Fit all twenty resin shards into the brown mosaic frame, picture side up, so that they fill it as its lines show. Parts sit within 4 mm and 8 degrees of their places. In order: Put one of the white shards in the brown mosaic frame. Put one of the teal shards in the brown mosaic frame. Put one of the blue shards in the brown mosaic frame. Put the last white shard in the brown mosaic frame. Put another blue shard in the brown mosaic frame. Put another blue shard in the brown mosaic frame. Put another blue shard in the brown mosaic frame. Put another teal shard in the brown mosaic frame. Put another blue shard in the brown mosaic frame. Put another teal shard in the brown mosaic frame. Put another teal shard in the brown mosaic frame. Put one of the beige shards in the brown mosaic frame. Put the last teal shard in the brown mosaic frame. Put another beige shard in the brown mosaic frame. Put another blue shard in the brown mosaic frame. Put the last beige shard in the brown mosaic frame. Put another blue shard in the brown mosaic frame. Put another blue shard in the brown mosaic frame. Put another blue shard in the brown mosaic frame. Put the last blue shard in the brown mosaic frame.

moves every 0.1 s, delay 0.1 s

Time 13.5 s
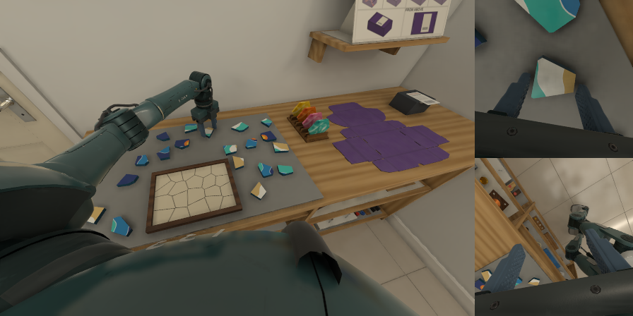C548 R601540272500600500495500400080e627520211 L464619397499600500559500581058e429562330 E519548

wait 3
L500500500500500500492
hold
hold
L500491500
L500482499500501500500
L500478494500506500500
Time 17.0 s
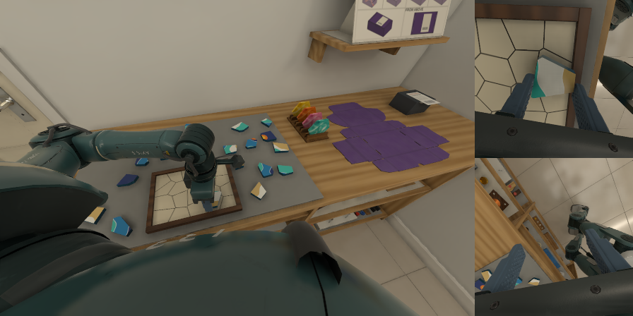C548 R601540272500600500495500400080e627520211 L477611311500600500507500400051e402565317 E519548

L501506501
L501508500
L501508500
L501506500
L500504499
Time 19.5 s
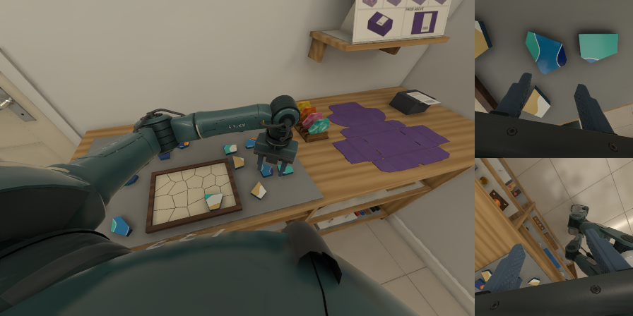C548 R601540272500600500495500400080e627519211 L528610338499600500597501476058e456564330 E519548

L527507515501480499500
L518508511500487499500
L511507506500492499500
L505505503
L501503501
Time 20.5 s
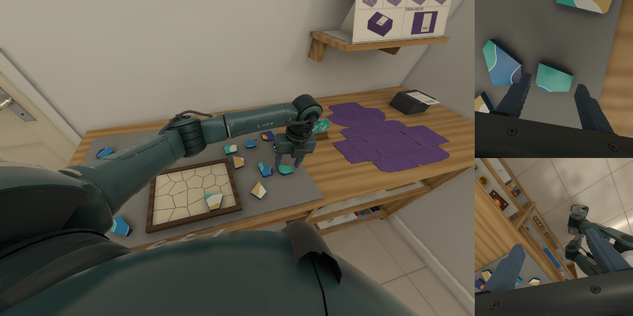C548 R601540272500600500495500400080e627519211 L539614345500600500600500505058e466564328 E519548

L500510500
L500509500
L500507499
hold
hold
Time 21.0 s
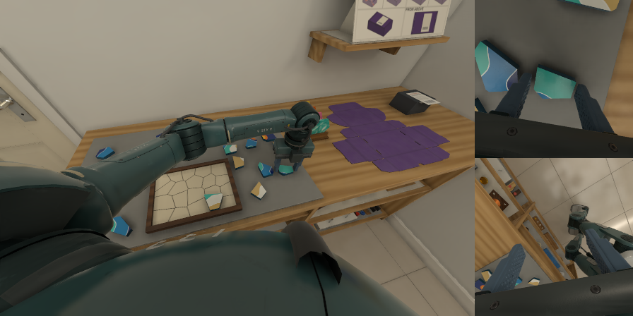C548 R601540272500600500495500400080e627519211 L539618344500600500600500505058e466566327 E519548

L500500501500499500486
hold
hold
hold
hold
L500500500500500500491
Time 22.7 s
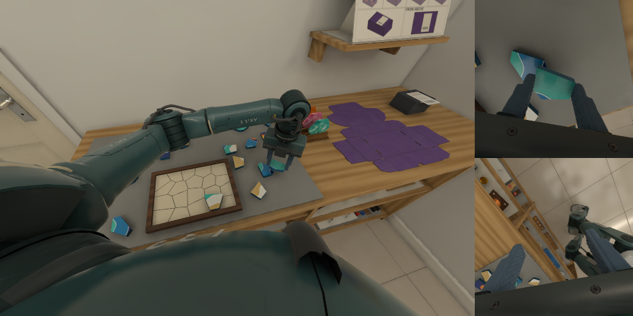C548 R601540272499600500495500400080e627519211 L528609341501600501589500454049e453562331 E519548

L462500487499551501500
L462500487499551500500
L463500487500551500500
L463501487500551500500
L463501487500551500500
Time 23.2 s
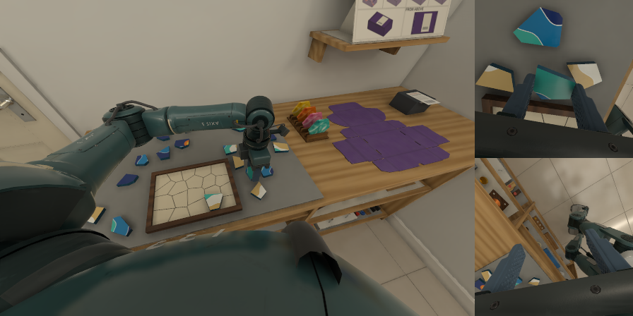C548 R601540272499600500495500400080e627519211 L507609333500600501511501401049e432560331 E519548

L462500487499551501500
L463500487499551501500
L466500488500548500500
L469500489500543500500
L474502491500536500500
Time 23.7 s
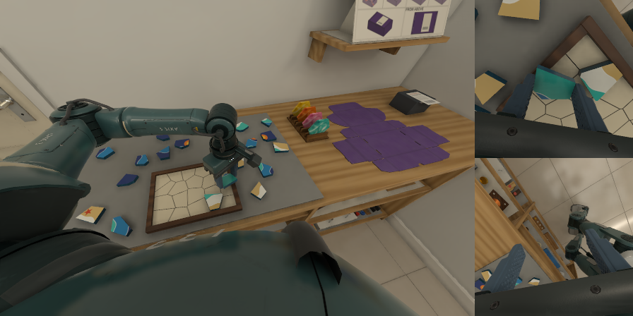C548 R601540272499600500495500400080e627519211 L487609326500600501425501434049e411556326 E519548

L480504493500528500500
L487504496500518500500
L493503498499511500500
L496502499
L499502500500501501500
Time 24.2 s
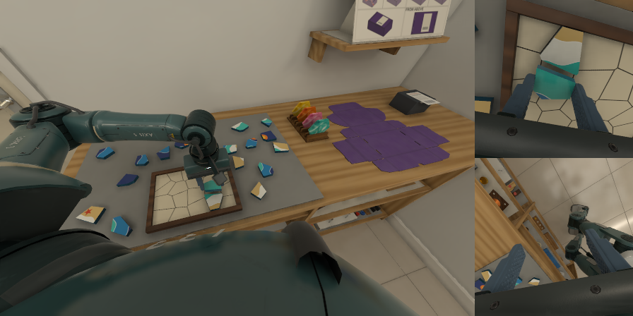C548 R601540272500600500495500400080e627519211 L477610323501600500403501475049e401554321 E519548

hold
hold
hold
L500501499
L500502499
L500503499
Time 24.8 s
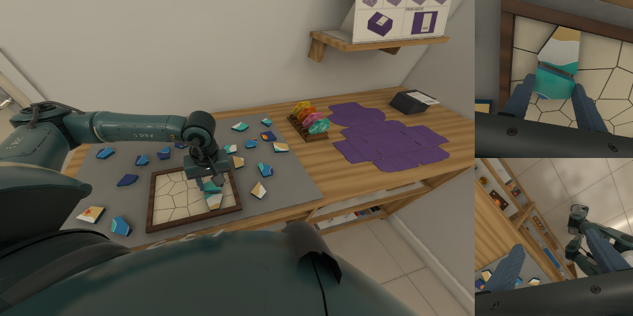C548 R601540272500600500495500400080e627519211 L477611323500600500403500476049e401554321 E519548

L500505500
L500506500
L500505500
L500504500
L500504499
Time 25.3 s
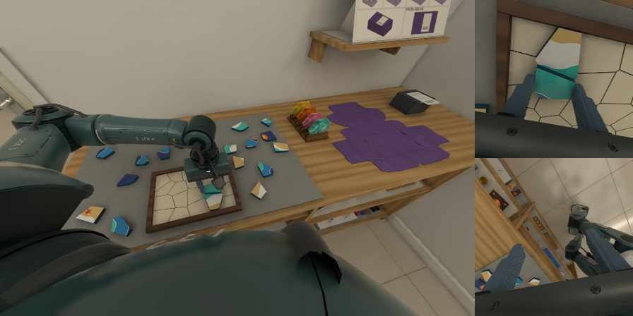C548 R601540272500600500495500400080e627519211 L477614322500600500403500476049e401555320 E519548

L500503499
L500502500
L500501500
hold
hold
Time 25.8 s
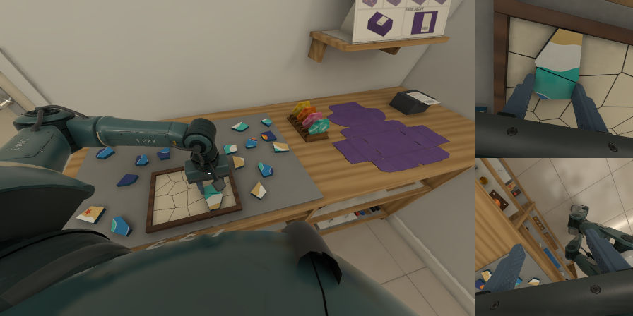C548 R601540272500600500495500400080e627519211 L477615322500600500403500476049e401556320 E519548

L500500500500500500510
L500500500500500500504
hold
hold
L500497500
L500492500
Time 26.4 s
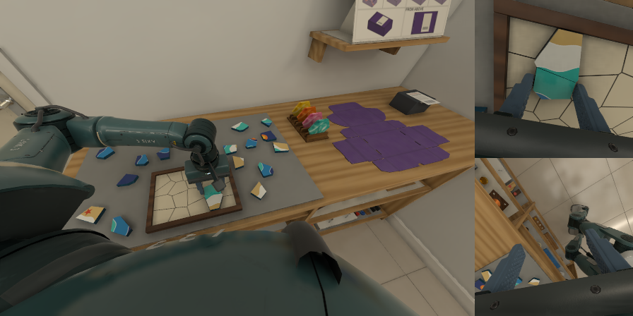C548 R601540272500600500495500400080e627519211 L477615322500600500403500476053e401556320 E519548

L502489503500501500497
L506490509500502500500
L512493520500504500500
L520496532500508500500
L527497544500510500500
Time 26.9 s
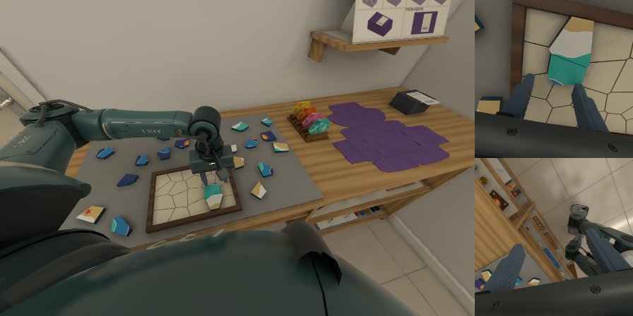C548 R601540272500600500495500400080e627519211 L482610331500600500401500483050e407554324 E519548

L532498552500512500500
L534499556500513499500e540495517
L534499558500513499500
L533499556501512499500
L531500551501511500500
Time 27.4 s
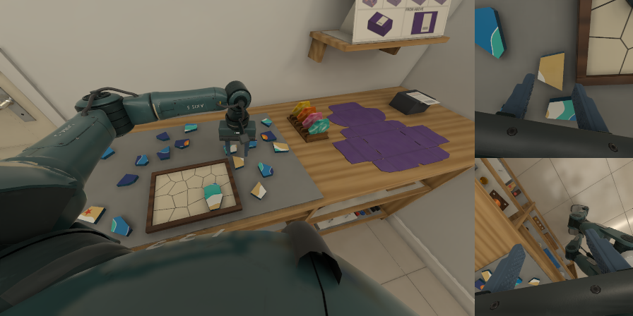C548 R601540272500600500495500400080e627519211 L498610358500600499400500504050e425553332 E519548

L527502544501510500500
L522506536501508500500
L515508527501506500500
L510508517501504499500
L505506509501502499500
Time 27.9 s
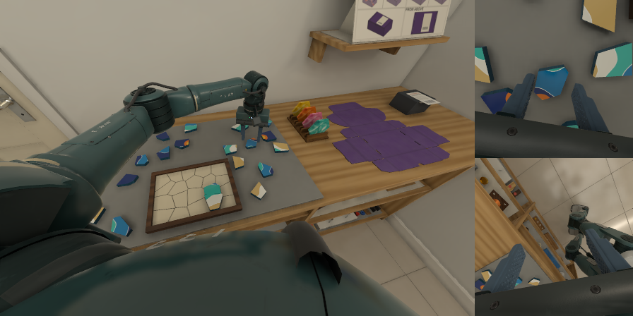C548 R601540272500600500495500400080e627519211 L510612377499600499402500519050e448552334 E519548

L502504504
L500503501
hold
hold
hold
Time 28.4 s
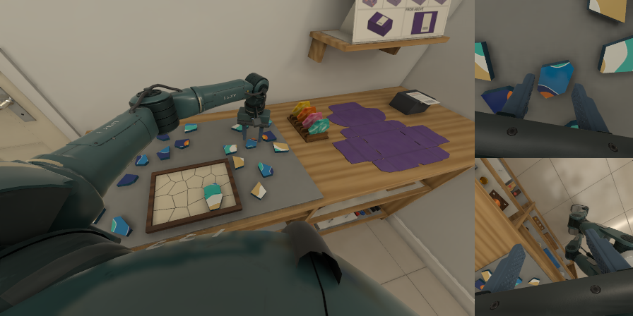C548 R601540272500600500495500400080e627519211 L511614379500600499402500520050e451553334 E519548

L500504500
L500508500
L500510500
L500509501
L500507500
hold
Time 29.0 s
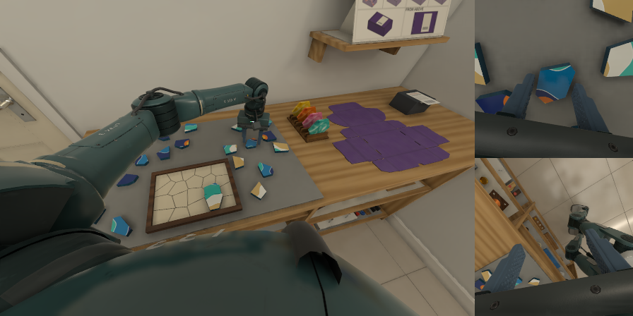C548 R601540272500600500495500400080e627519211 L511618379500600499402500520050e451554333 E519548

L500501500
L500500500500500500486
L500500500
hold
hold
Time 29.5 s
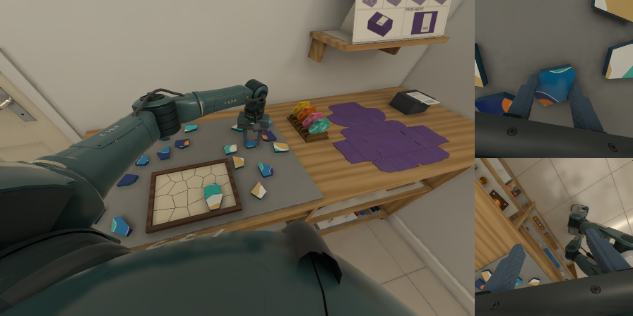C548 R601540272500600500495500400080e627519211 L511619379500600499402500520041e451555333 E519548

hold
L500500500500500500492
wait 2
L500491500
L499483499
L496480495500499500500
L491482488500498501500
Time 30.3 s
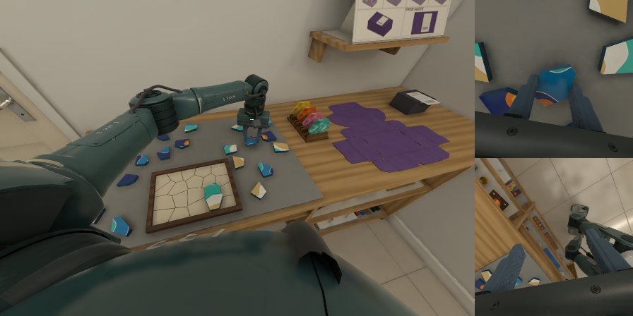C548 R601540272500600500495500400080e627519211 L510613378500600500402500520041e449552334 E519548

L482487478500497501500
L473493468500495500500
L466497460500494500500
L463500455499493500500
L462501453499493500500
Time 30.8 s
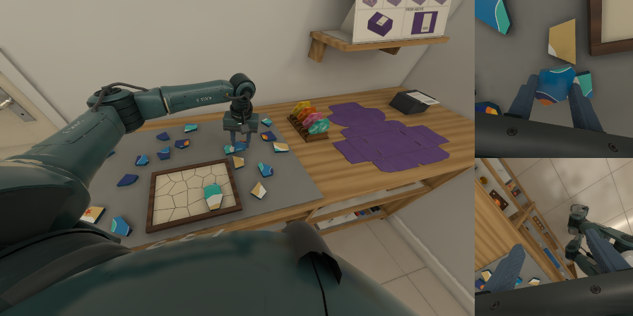C548 R601540272499600500495500400080e627519211 L495609360500600501401500510041e425552332 E519548

L462501453499493500500
L464501455499493500500
L467502459499494501500
L473503467499495501500
L479504474499496500500
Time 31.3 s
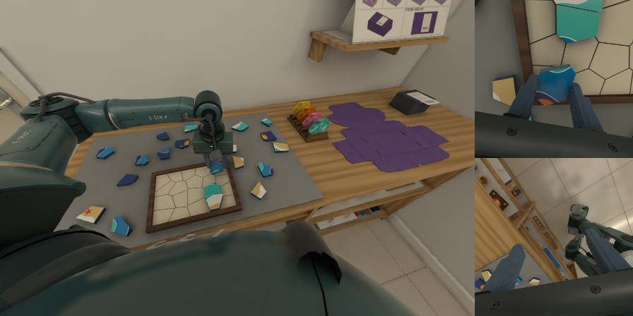C548 R601540272499600500495500400080e627519211 L478609339500600501400500499041e406552324 E519548

L486504482499497500500
L492503490
L496503496
L499503499
hold
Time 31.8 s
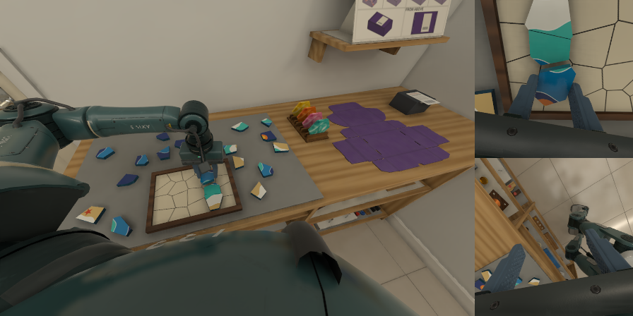C548 R601540272500600500495500400080e627519211 L472611332500600500400500496041e398552319 E519548

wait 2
L500501500
L500502500
L500504500
L500506500
L500505500
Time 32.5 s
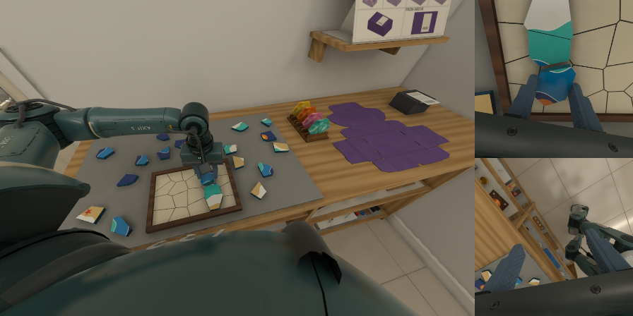C548 R601540272500600500495500400080e627519211 L472612332500600500400500496041e398552319 E519548

L501504500
L501505499
L501505499
L500503499
L500502499
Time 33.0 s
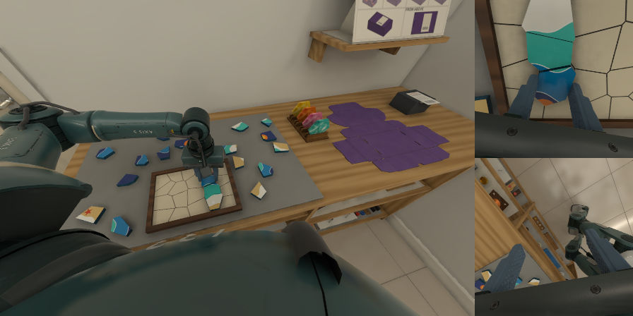C548 R601540272500600500495500400080e627519211 L473615332500600500400500496041e398554319 E519548

hold
L500500500
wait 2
L500500500500500500510
L500500500500500500504
hold
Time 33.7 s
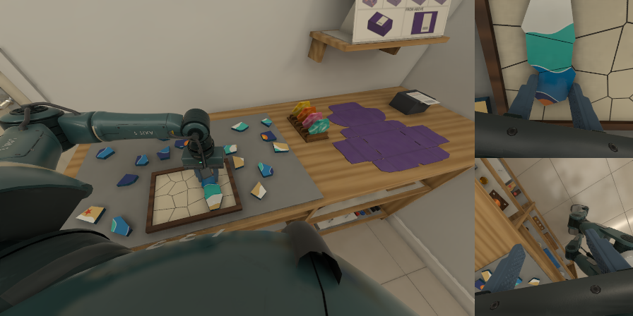C548 R601540272500600500495500400080e627519211 L473615332500600500400500496045e398554319 E519548

hold
L500497500
L500492500
L503489499500501500500
L508489498500504500503
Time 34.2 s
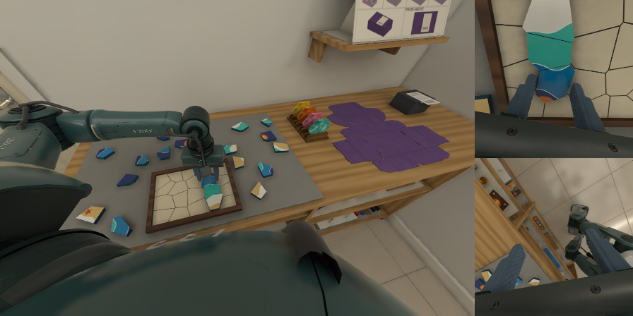C548 R601540272500600500495500400080e627519211 L473613332500600500400500496045e398553319 E519548

L518491496500509500500
L530494494500514500500
L541497491500519500500
L549499489500523500500
L551500489500524500500
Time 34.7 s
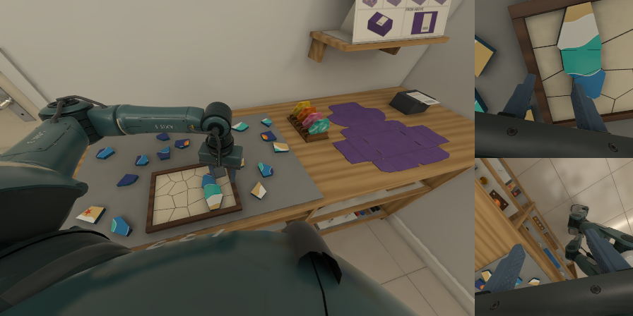C548 R601540272500600500495500400080e627519211 L489609328500600500402500521048e410554326 E519548

L547500490500523500500
L541502491500520500500e542499510
L533506492500515499500
L524508494500511499500
L514508497500507500500
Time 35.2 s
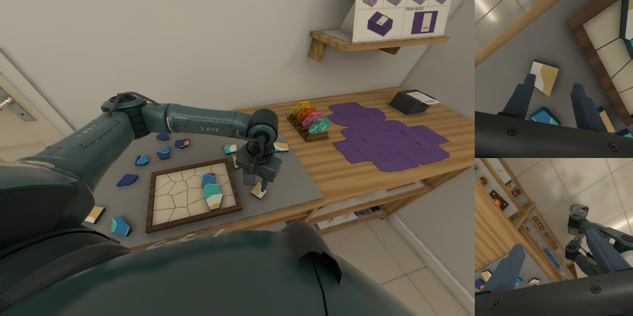C548 R601540272500600500495500400080e627519211 L512611323500600500418500557048e437556333 E519548

L508506499500504500500
hold
L500502499
hold
L500500500
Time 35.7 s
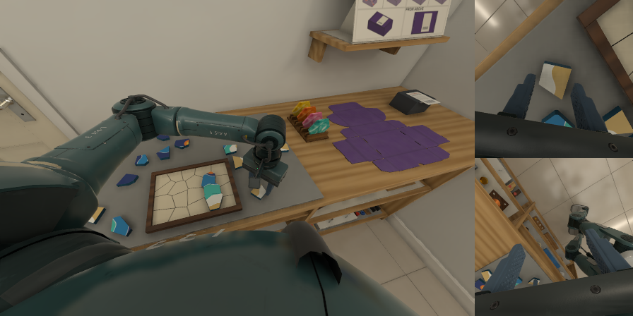C548 R601540272500600500495500400080e627519211 L514613322500600500420500560048e440557333 E519548

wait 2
L500504500
L500509500
L500511500
L500509500
L500506500
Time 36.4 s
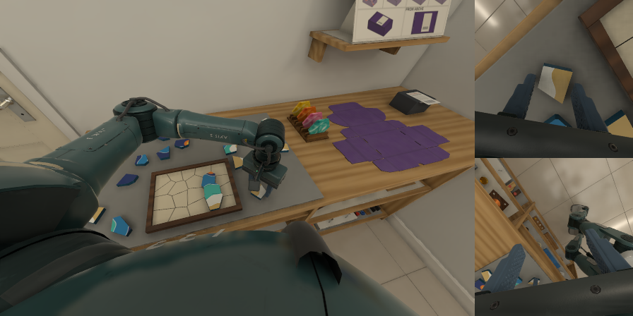C548 R601540272500600500495500400080e627519211 L514617322500600500420500560048e440558333 E519548

hold
L500501500
L500500500500500499485
hold
hold
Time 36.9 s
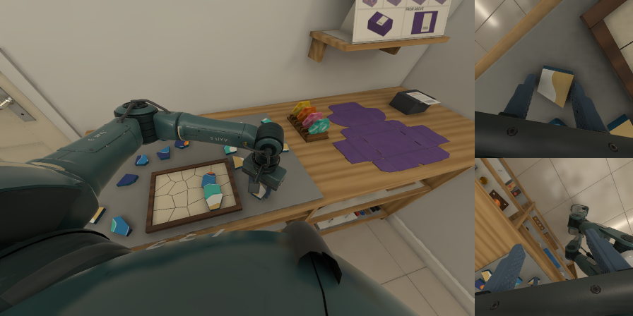C548 R601540272500600500495500400080e627519211 L514618322501600500420501560039e439559333 E519548

hold
hold
L500500500500500501492
hold
hold
L500491500
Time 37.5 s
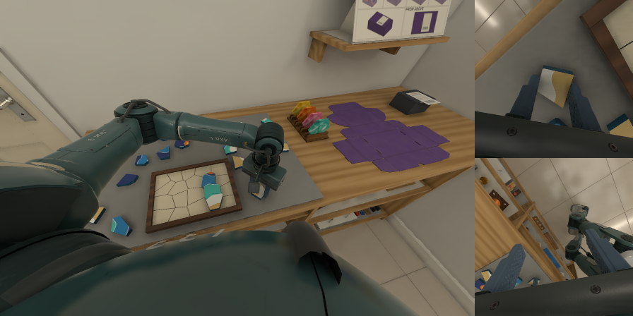C548 R601540272500600500495500400080e627519211 L514618322500600500420500560038e439559333 E519548

L500483500500499500500
L498481499500494500500
L496484498500488500500
L493488497500478500500
L488493496500467500500
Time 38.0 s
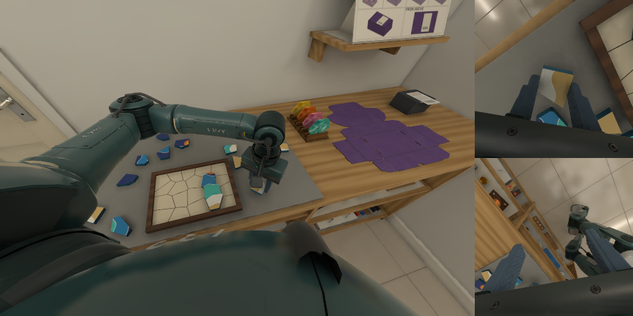C548 R601540272500600500495500400080e627519211 L513609322500600500410500543038e438555333 E519548

L485498495500459500500
L484500494500453500500
L483500493500451501500
L483500493500451501500
L484500494500451500500
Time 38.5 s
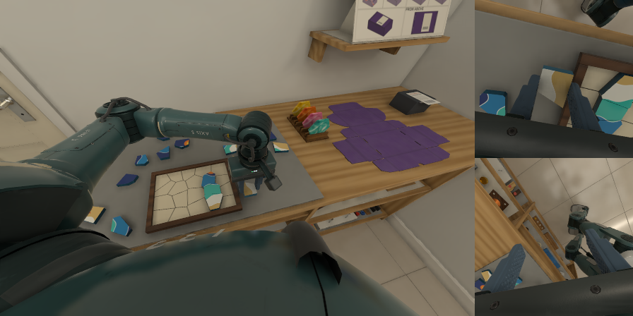C548 R601540272500600500495500400080e627519211 L504609318500600500409500458038e429558331 E519548

L483500494500450500500
L483500494500450500500
L484501494500451500500
L485500494500454500500
L486500494500458501500
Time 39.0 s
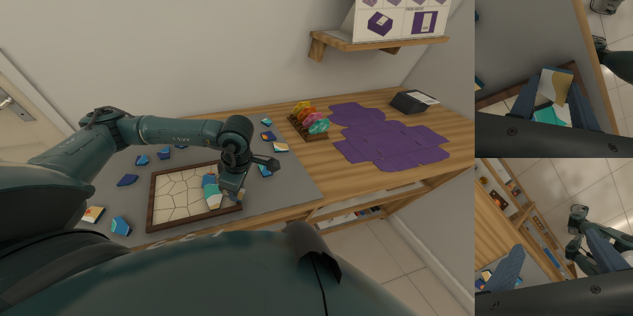C548 R601540272500600500495500400080e627519211 L495609315501600500479500402038e420562328 E519548

L488502496500466501500
L491504497500474500500
L494503498500482500500
L497503499500489500500
L499502499501495500500
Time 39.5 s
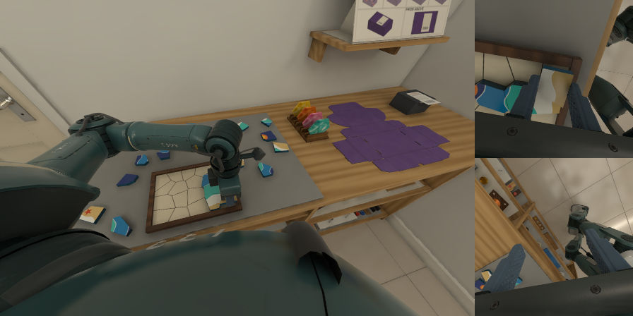C548 R601540272500600500495500400080e627519211 L490610313500600500523500403038e416564326 E519548

L500502499
L500501500500500500500
hold
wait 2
L500501500
L499502499
